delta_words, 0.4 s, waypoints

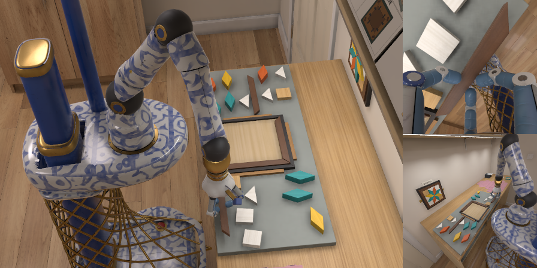R -40 1373 1054, 0 100 0, -100 0 -7, 23, tips 0 -23 133, 15 10 131, -15 10 132. Base. Camera 2230, -5 71 70, 100 7 0

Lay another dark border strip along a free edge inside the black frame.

R right 19 up 14 away 66 ccw 16 close 16t500504498i498497499m502497498 B500500500
